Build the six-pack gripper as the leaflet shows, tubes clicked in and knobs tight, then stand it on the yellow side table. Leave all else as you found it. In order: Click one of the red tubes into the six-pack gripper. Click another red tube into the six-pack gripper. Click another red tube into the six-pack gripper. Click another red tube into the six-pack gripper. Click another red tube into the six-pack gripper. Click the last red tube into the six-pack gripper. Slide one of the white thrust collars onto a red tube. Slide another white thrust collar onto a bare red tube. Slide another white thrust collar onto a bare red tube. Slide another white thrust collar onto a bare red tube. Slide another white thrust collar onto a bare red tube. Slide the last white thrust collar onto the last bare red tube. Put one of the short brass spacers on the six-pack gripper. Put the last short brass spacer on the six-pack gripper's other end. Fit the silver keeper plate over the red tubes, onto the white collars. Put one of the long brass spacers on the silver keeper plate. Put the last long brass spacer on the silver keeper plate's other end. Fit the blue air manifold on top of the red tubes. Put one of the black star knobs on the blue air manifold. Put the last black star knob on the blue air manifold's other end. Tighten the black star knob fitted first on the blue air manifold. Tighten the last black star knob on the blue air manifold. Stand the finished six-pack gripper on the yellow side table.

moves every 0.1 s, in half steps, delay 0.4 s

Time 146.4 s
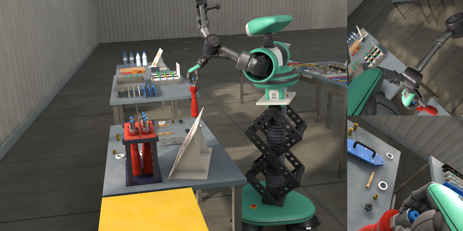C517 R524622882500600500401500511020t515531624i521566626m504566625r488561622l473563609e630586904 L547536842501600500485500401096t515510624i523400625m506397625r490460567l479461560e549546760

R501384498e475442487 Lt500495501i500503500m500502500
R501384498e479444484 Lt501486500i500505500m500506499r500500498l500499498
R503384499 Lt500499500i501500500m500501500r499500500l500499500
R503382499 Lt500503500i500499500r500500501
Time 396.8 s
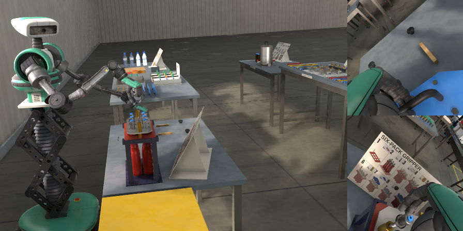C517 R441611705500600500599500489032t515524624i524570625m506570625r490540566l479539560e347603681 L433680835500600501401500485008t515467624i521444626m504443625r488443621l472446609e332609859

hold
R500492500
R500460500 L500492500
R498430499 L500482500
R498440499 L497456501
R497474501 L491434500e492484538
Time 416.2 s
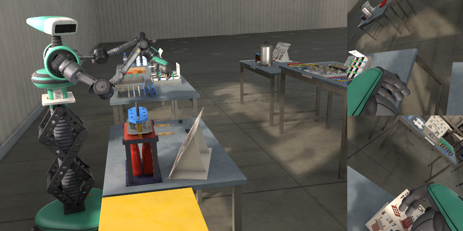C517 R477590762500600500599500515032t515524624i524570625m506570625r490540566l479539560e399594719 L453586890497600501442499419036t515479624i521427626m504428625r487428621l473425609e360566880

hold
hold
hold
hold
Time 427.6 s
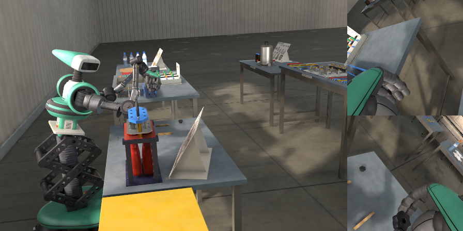C517 R453612805501600500587499549025t515526624i524566625m506566625r490542556l478542551e425627737 L446638904497600501447499415036t515479624i521427626m504428625r487428621l473425609e367640891

R433406479502488501500e478412475
R433406479502486501500e472412479 Le501500498
R432406481502486501500e467414481
R436412483501488503500e465422485
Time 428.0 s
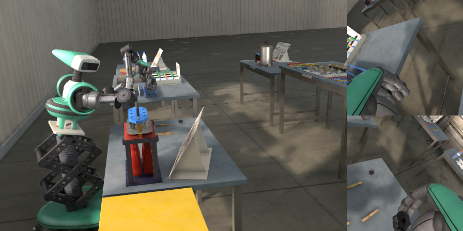C517 R440594802500600499582500557025t515526624i524566625m506566625r490542556l478542551e423608731 L446638904497600501447499415036t515479624i521427626m504428625r487428621l473425609e367641891

R457442488e475450491
R483476495500496500500
hold
hold
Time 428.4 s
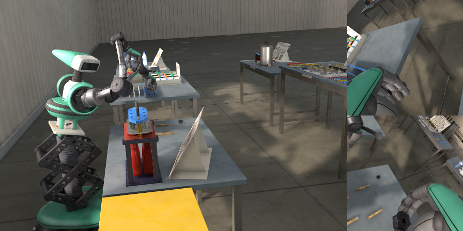C517 R427576798500600500577500564025t515526624i524566625m506566625r490542556l478542551e417591727 L446638904497600501447500415036t515479624i521427626m504428625r487428621l473425609e367641891

hold
B500497496
B498489483
B495477465
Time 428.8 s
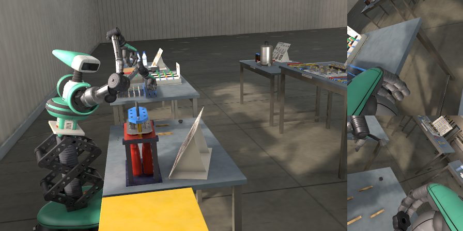C517 R425573797500600500576500565025t515526624i524566625m506566625r490542556l478542551e416588727 L446638904497600501447499415036t515479624i521427626m504428625r487428621l473425609e367641891

B493467448
B491459437
B490456432
B490457434
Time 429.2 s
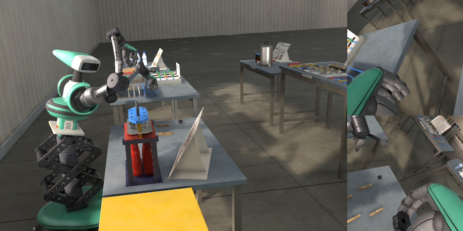C517 R426573790500600499579500562025t515526624i524566625m506566625r490542556l478542551e414588718 L451638896497600501444499417036t515479624i521427626m504428625r487428621l473425609e372641884

B492464442
B494472456
B497484475
B499491486
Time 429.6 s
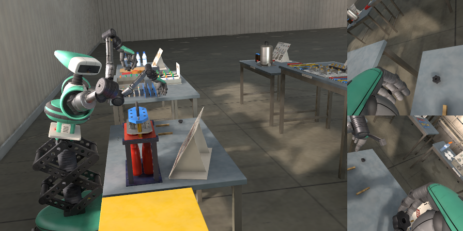C517 R426573751500600500588500547025t515526624i524566625m506566625r490542556l478542551e402588685 L470638851497600502430500429036t515479624i521427626m504428625r487428621l473425609e390641856

B502487480
B503476463
B504465447
B504458436
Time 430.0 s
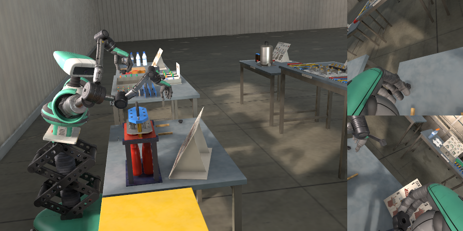C517 R423573733500600500592500539025t515526624i524566625m506566625r490542556l478542551e393589669 L476638829497600503424500435036t515479624i521427626m504428625r487428621l473425609e397641841

B504454432
B503457435
B503464444
B503474458
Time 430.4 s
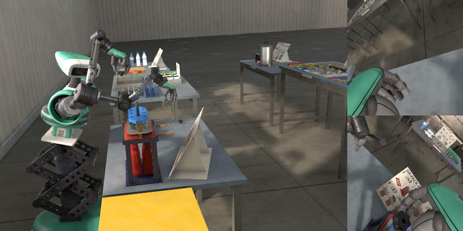C517 R421573708500600500597500526025t515526624i524566625m506566625r490542556l478542551e383588648 L486638796498600502416499446036t515479624i521427626m504428625r487428621l473425609e409641818

B502485477
hold
Rt501520494m499486494r500501500
hold
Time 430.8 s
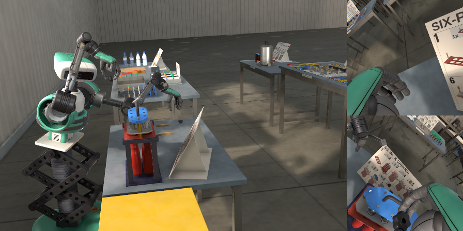C517 R413573677500600500599500511025t515526624i524566625m506566625r490542556l478542551e366588625 L491638754498600503408500460036t515479624i521427626m504428625r487428621l473425609e418641788

hold
hold
hold
hold
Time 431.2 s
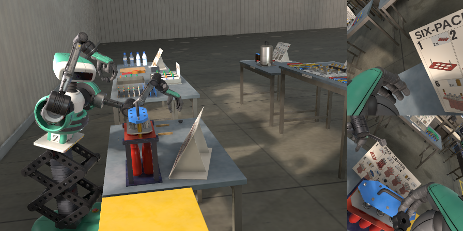C517 R412573676500600500600500510025t515526624i524566625m506566625r490543556l478542551e364588623 L491638752498600503408499461036t515479624i521427626m504428625r487428621l473425609e419641785

hold
Lt500502500i500498500m500499500
Lt500510502i501488502m500493502r501507497l500503499
Lt500522501i502478501m501481502r502525482l503519494
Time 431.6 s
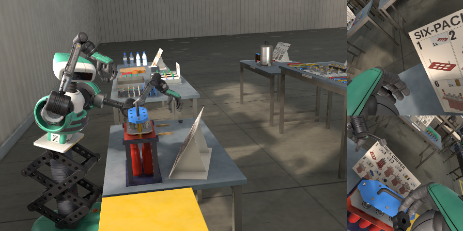C517 R412573675500600500600500510025t515526624i524566625m506566625r490543556l478542551e364588623 L491638751498600503408500461036t515479624i521427626m504428625r487428621l473425609e419641785

Lt500528499i502475499m502472500r503533461l506532478
Lt500524497i502479497m502474498r502523453l506532457
Li501487497r501508464l504516458
Lr500501485l501504476
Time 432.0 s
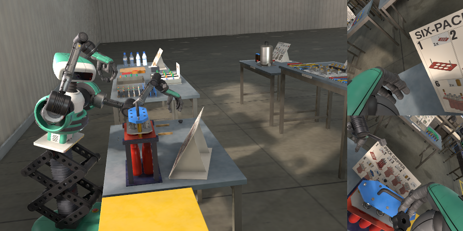C517 R412573675500600500600500510025t515526624i524566625m506566625r490543556l478542551e364588623 L491638751498600503408500461055t515488626i522416628m504420627r488437617l473431608e419641786

Lr500500498
Lm500499500r500500498l500500498
Lr500499497l500500498
hold
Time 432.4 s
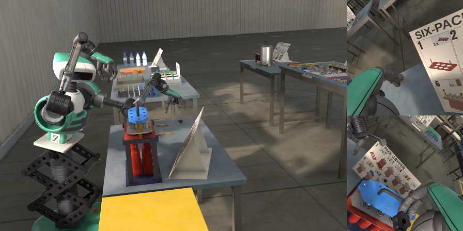C517 R412573676500600500600500510025t515526624i524566625m506566625r490543556l478542551e364588623 L491638751498600503408500461096t515512623i524395624m506395625r490460569l479461563e419641786

Ll500500498
L501502513t500491501i500508501m500505500
L503514552t500485501i500514501m500510500e499510552
L505524592t500484501i500515501m500513500e492522582
L506530614t500486500i500513500m500513500
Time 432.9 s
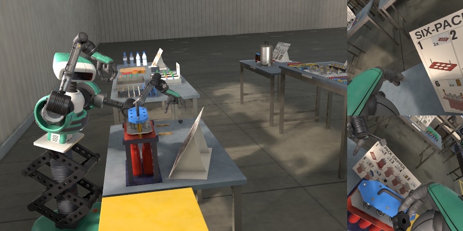C517 R412573676500600500600500510025t515526624i524566625m506566625r490543556l478542551e364588623 L491638751498600503408500461096t515512623i524394624m506394625r490460566l479461561e419641786

L508530615498500499500t500493500i500512500m500513500
L507530612t500493500i500505500m500512500
L507530612t500495500i500504500m500505500
L507530612498498499500t500498500i500501500m500499500
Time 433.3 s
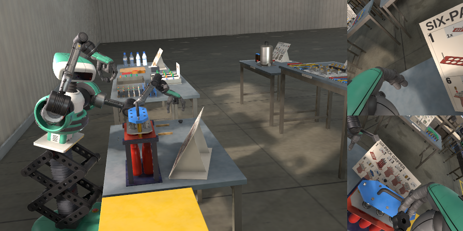C517 R412573676500600500600500510025t515526624i524566625m506566625r490543556l478542551e364588623 L492642766499600503408500461072t515495624i524411625m506407625r490460566l479461560e418644798

L506530614t500494500i500504500m500501500r500500499l500500499
L508530615t500500501i500501500m500500501r500500499l501500500
L507530612t500493500i500503500m500504500l500500499
L507530612t500501500i500499500m500502500r500500501l501500500
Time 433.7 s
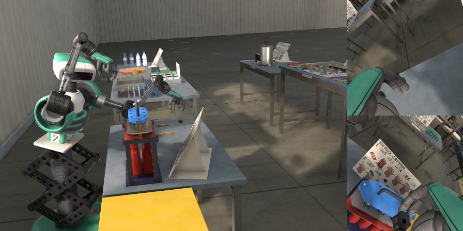C517 R412573675500600500600500510025t515526624i524566625m506566625r490543556l478542551e364588623 L493647785499600502408500461057t515489624i524417625m506417625r490460566l479461560e414649808

L507530612e470500554
L507530612498500499500l500500501
L507528612t500502500
L507530612
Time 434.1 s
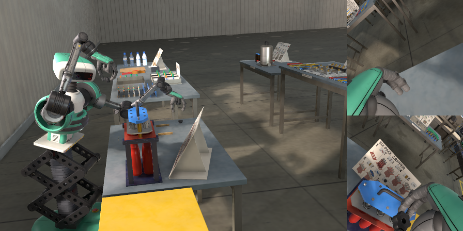C517 R412573676500600500600500510025t515526624i524566625m506566625r490543556l478542551e364588623 L495654811499600502408500460050t515484624i524420625m506418625r490460566l479461559e406653823

L507530612500498500500
L507530612
L507528612
L506528614501498498500
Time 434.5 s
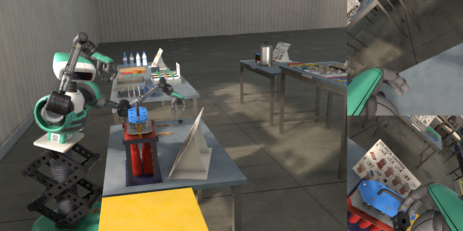C517 R412573676500600500600500510025t515526624i524566625m506566625r490543556l478542551e364588623 L497660833499600501408499461054t515487624i524419625m506418625r490460566l478461560e400652832

L507528612
L507530612
L507534604499500497500
L506548577
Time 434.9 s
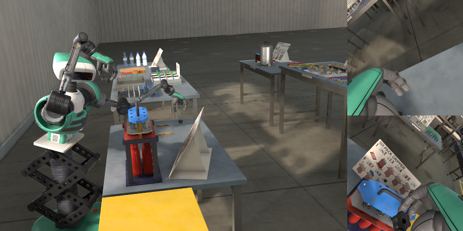C517 R412573676500600500600500510025t515526624i524566625m506566625r490543556l478542551e364588623 L498666856499600500408499460054t515487624i524419625m506419625r490460566l478461560e398649837

L502554545
L502536516
L501512503
L501500498
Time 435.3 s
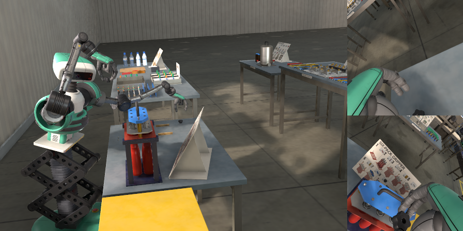C517 R412573676500600500600500510025t515526624i524566625m506566625r490543556l478542551e364588623 L499673876500600499408499460054t515487624i524419625m506419625r490460566l478461560e400644839

hold
hold
hold
hold
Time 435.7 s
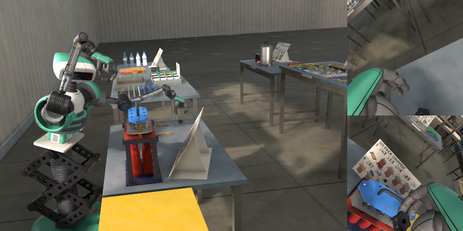C517 R412573675500600500600500510025t515526624i524566625m506566625r490543556l478542551e364588623 L499678878500600499408500460054t515487624i524419625m506419625r490460566l478461560e400644838

L503500499
hold
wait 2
L490540502
L482580505
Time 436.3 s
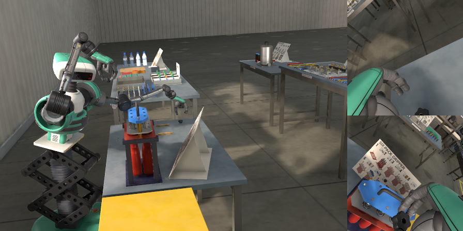C517 R412573676500600500600500510025t515526624i524566625m506566625r490543556l478542551e364588623 L500678878500600500409500460054t515487624i524419625m506419625r490460566l478461560e400644838

L482590505
L494562504
L499532502
hold
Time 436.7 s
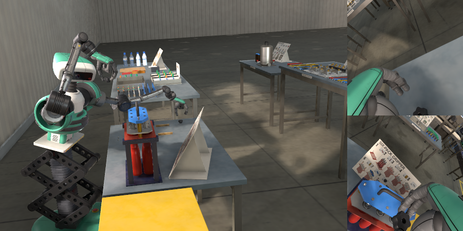C517 R412573675500600500600500510025t515526624i524566625m506566625r490543556l478542551e364588623 L498686878500600500408500460054t515487624i524419625m506419625r490460566l478461560e398647838

hold
hold
hold
L499498497t500495500i500505500m500505500
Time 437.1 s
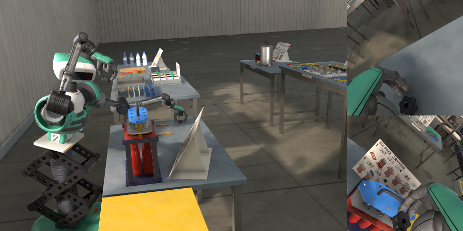C517 R412573675500600500600500510025t515526624i524566625m506566625r490543556l478542551e364588623 L497694879500600500408500460054t515487624i524419625m506419625r490460566l478461560e398650837

hold
Lt500495500i500505500m500505500
L500498500t500496500i500505500m500505500
Lt500496500i500505500m500505500
Lt500496500i500505500m500505500
Lt500496500i500505500m500505500
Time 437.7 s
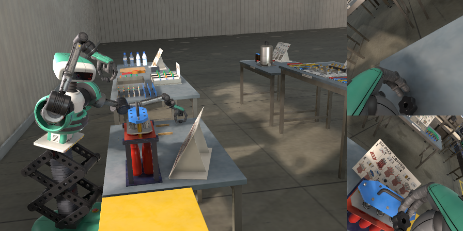C517 R412573676500600500600500510025t515526624i524566625m506566625r490543556l478542551e364588623 L497694879500600500408500460046t515484624i524423625m506423625r490460566l478461560e397650837

Lt500496500i500505500m500505500
Lt500496500i500505500m500505500
Lt500496500i500505500m500505500
Lt500498500i500505500m500505500
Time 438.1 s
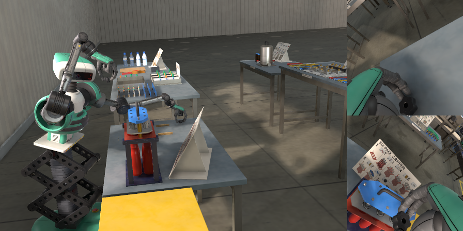C517 R412573676500600500600500510025t515526624i524566625m506566625r490543556l478542551e364588623 L498694879500600500409500460037t515480624i524428625m506428625r490460566l478461560e397650837

Li500501500m500501500
Rt500520495i497490498m500486494 L499498502t501490498i499503499m500503499r500500498l501500498
L499496502t502481495i499507498m500506497r500500497l501500497
L500490500t502477493i499510497m500509496
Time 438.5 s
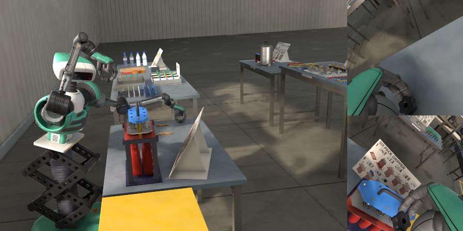C517 R412573676500600500600500510025t515526624i524566625m506566625r490543556l478542551e364588623 L498694879500600500408500460028t515477625i524433626m506434626r490460566l478461560e397650837

L501484498m500510496r500500497l501500497
Rt501523493i500493497m500488494 L500468500t501479494i498512497m499512496r500500497
L500456500l501499497
L500464500r500500497
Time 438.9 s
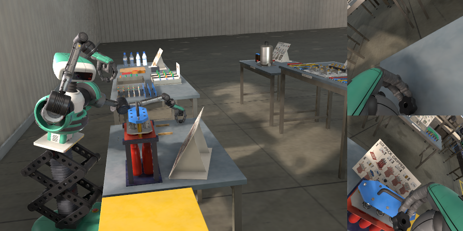C517 R412573676500600500600500510025t515525625i522564625m506565625r490543556l478542551e364588623 L497694879500600500408500460025t516474624i524434626m506434625r490460564l479461558e397650838

L497484501t502479494l500500498
Lr500499497l500500498
hold
hold
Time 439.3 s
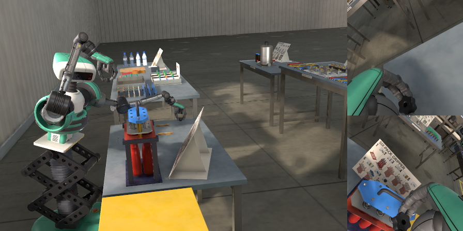C517 R412573676500600500600500510025t514525625i523564624m507565624r490543556l478542551e364588623 L498687879500600500408500460024t515474624i524435626m506435626r490460561l479461555e397648838

R498494499 L501494498r500499498l500499499
R496480500e493482501 L501478498501500498500e497478501
R493462501499500497500e484462502 L500458500e497452497
R490446502e479446502 L499440502r499499499l500499499e498430495
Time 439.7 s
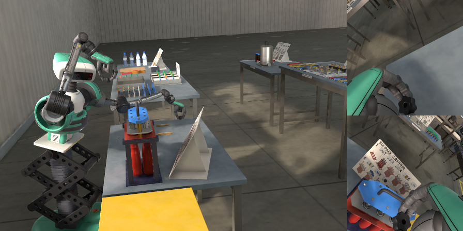C517 R412573676500600500600500510025t514525625i523565624m507565624r490543556l478542551e364588623 L497686879500600500409500460024t515474624i524435626m505435626r490459558l479460553e397648839

R491440500t502522493m498488495e484442506 L496438498e501430492
R498446499e487448505 L498446499e501436492
R503456499e488454503 L500456500e502440490
R504462500e487458501 L502462501e502440490
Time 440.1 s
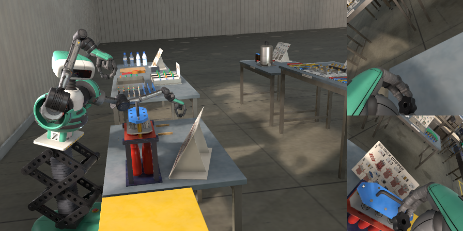C517 R412566676501600499600499510025t514525625i523565624m508565624r490543556l478542551e362582623 L498679879501600500409501460024t515474624i524435626m505435626r490459557l479459552e397640838

R502460501e487458501 L500462500e502440490
R500462500e487458501 L498462499e503438488
R500460500e487456501 L500460500e503432488
R503462499e487458501 L500464500e506430487
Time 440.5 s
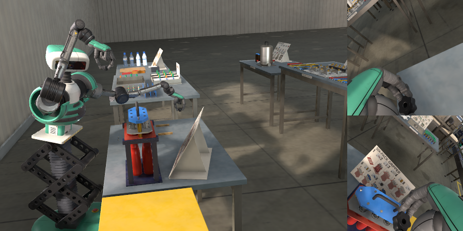C517 R411557676501600499600499510025t515526624i523565624m506565624r490543556l478542551e360574624 L497670879501600500409501460024t515474624i524435626m505435626r490458556l478459551e397631837

R505470498502500501500e487462499 L500472500e509426484
R505484498e488474497 L500486500502500501500e509436484
R504496500 L500496500e507464490
R503504499499500502500 Le503494497
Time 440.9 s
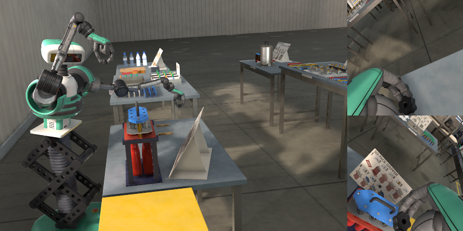C517 R412548676501600499600499510025t515526624i523565624m506565624r490543556l478542551e357563625 L497662879501600500409501460024t515474624i524435626m505435626r490458556l478459551e398614834

hold
hold
R497496501
R500504496
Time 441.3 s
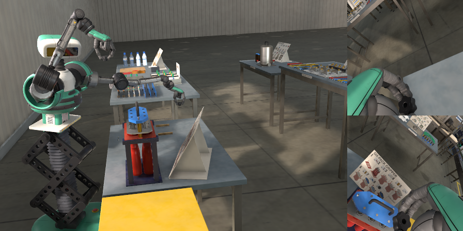C517 R412547675500600500600500510025t515526624i523565624m506565624r490543556l478542551e356560624 L497661878500600500408500460024t515474624i524435626m505435626r490458556l478459551e400606832

R522536479500492500500e478518481
R546570461500484500500e469536471
R559588451500482500500e471552467
R561590450501480498500e479556473
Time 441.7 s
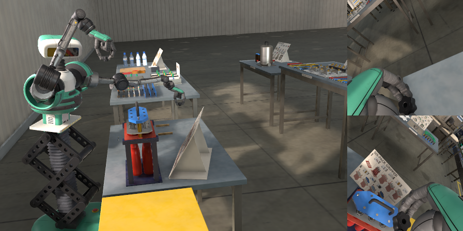C517 R413547676500600500600500510025t515526624i523565624m506565624r490543556l478542551e356560625 L498660879500600500408500460024t515474624i524435626m505435626r490458556l478459551e400606832

R560590452501480498500
R559592451500482500500
R558588453500482500500
R558588453500482500500
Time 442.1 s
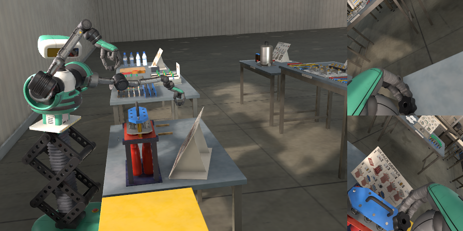C517 R423562667500600500598500521025t515526624i523565624m506565624r490543556l478542551e351569619 L498660879500600500408501460024t515474624i524435626m505435626r490458556l478459551e400606832

R559588451501480498500
R559590451501480498500
R559590451501482498500
R553588458500484500500
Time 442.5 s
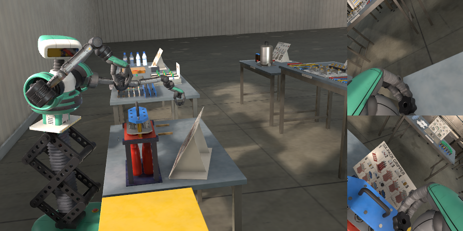C517 R435581658500600500594500534025t515526624i523565624m506565624r490543556l478542551e349577616 L498660879500600500408500460024t515474624i524435626m505435626r490458556l478459551e399607832

R539580471500488500500
R522564484
R508536492499498497500
hold
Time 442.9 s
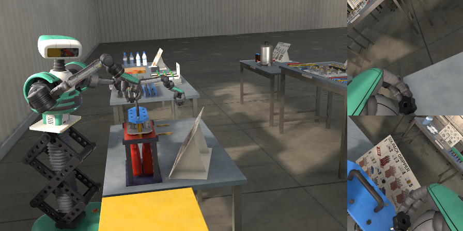C517 R446599648500600500589500545025t515526624i523565624m506565624r490543556l478542551e351584617 L498660879500600500408501460024t515474624i524435626m505435626r490458556l478459551e399607832

Lt501479494i498511496m500511495r500499499
R499498502500500500500
hold
R502506501
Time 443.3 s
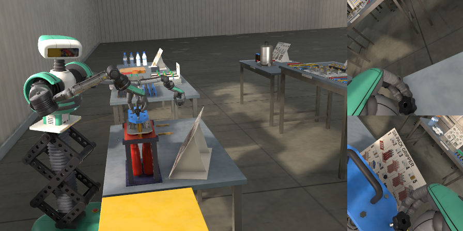C517 R449608646501600500588500548025t515526624i523565624m506565624r490543556l478542551e351587616 L498660879500600500408501460024t515474624i524435626m505435626r490458556l478459551e400607832

R504516502
R504522502
R502520501
R500514500
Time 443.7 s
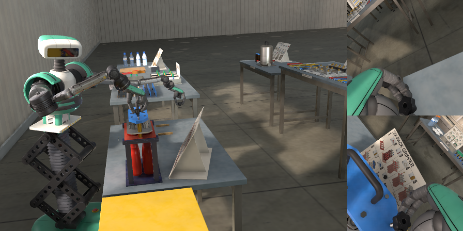C517 R449608646501600500588499548025t515526624i523565624m506565624r490543556l478542551e351587616 L498660879500600500408500460024t515474624i523435625m505435625r490457556l478459551e400607832

R500506500
hold
hold
hold
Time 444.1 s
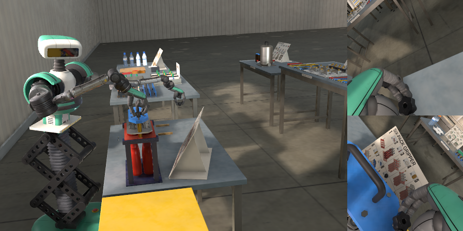C517 R450612646500600500588500548025t515526624i523565624m506565624r490543556l478542551e351588616 L498660879500600500408500460024t515474624i523435625m505435625r490457556l478459551e400607832

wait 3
R498498499
hold
hold
R500500500
R500506500
R500512500
R498510499
hold
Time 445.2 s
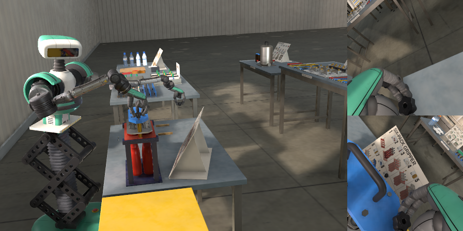C517 R450612646501600500588499548025t515526624i523565624m506565624r490543556l478542551e351588616 L498660879500600500408501460024t515474624i523435625m505435625r490457556l478459551e399607832

hold
R500502500500546500500e487490494
R499502497500592500500 Le503492497
R499502497500620500500
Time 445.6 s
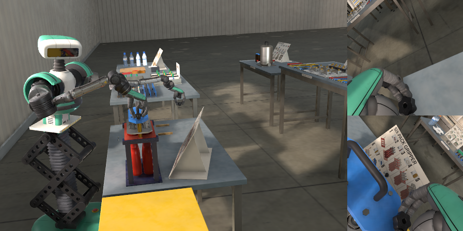C517 R450614646501600500588499548025t515526624i524565624m506565624r490543556l478542551e350588616 L497660879500600500408501460024t515474624i523435625m505435625r490457556l478459551e399607832

R499502497501614498500
R501500498501576498500
R501500498499534497500t503521494i498491498
hold
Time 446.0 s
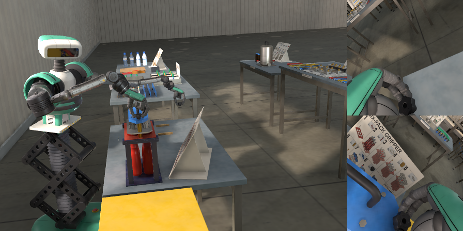C517 R450614646500600500600500501025t514526624i524565624m506566624r490543556l478542551e348586616 L498660879501600500409501460024t515474624i523435625m505435625r490457556l478459551e400606832

hold
hold
R497498501t501511498i499496499m500494498
R493496501t499500500i501500500m500499500
